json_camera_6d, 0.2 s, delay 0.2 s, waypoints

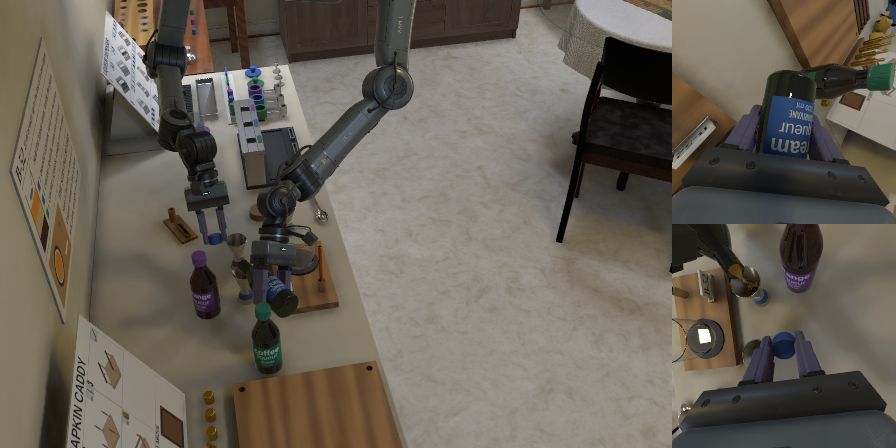R -279 29 1802, 15 96 23, -97 19 -15, 31. L -138 161 1669, -5 100 -7, -59 -9 -80, 61. Base. Camera 1251, -3 -78 -62
{"right": {"position": [-0.279, 0.029, 1.802], "rotation": [0.189, 0.202, -0.961, -0.970, 0.192, -0.150], "gripper": 0.031}, "left": {"position": [-0.138, 0.161, 1.669], "rotation": [0.805, -0.003, -0.593, -0.591, -0.086, -0.802], "gripper": 0.061}, "base": [0.000, 0.000, 0.000]}

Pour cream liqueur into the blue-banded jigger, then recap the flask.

{"right": {"position": [-0.279, 0.028, 1.802], "rotation": [0.204, 0.199, -0.958, -0.966, 0.198, -0.165], "gripper": 0.020}, "left": {"position": [-0.138, 0.159, 1.668], "rotation": [0.806, 0.000, -0.591, -0.589, -0.086, -0.803], "gripper": 0.040}, "base": [0.000, 0.000, 0.000]}
